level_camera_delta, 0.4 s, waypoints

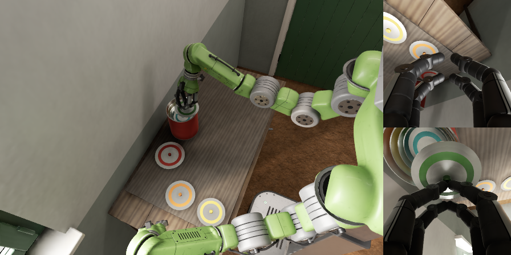R -91 901 694, -25 93 -27, 71 -1 -70, 0, tips 18 -6 146, 18 9 147, -18 4 145, -18 -5 145. L -184 923 169, -10 93 36, -96 0 -27, 8, tips 18 12 146, 18 -12 147, -18 -11 146, -18 11 146. Base. Camera 1167, -5 84 54, 100 6 0

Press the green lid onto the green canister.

R470533532501501501500t501525485i500465477m500468478r500532478 L500500500500501500501t500500500i500499500m500500500r500500500 B500500500
